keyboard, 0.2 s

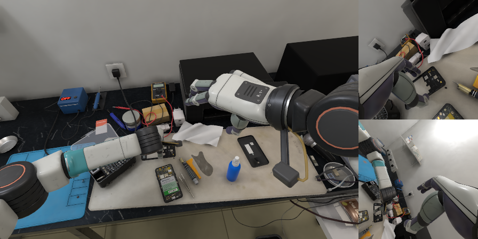R 47 295 283, -26 85 47, -76 -48 44, 86, tips 15 -3 122, 24 97 121, 6 98 123, -9 32 78, -19 32 71. L -110 660 458, 0 100 0, 10 0 -99, 59, tips 15 -11 122, 24 -85 123, 6 -85 123, -9 -31 78, -18 -32 70. Camera 687, -4 74 68, 100 5 0

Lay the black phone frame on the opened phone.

L> d1 f3 w1
